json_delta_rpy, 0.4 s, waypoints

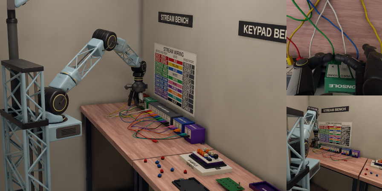R 820 280 51, -2 -1 -100, 24 97 -1, 4, tips 0 -16 159, 30 95 176, 0 11 161, -30 96 176. Base. Camera -899 -2158 818, 57 79 -23, 81 -58 1

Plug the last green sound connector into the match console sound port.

{"arm": {"position": {"x": 6.9, "y": -3.0, "z": -5.7}, "rotation": {"roll": -0.1, "pitch": 0.1, "yaw": 0.0}, "grip": 0.00, "thumb": {"thumb_x": 0.0, "thumb_y": 16.0, "thumb_z": -11.5}, "index": {"index_x": 0.0, "index_y": -0.1, "index_z": 0.1}, "middle": {"middle_x": 0.0, "middle_y": -24.5, "middle_z": -17.0}, "ring": {"ring_x": 0.0, "ring_y": -2.8, "ring_z": 1.1}}}
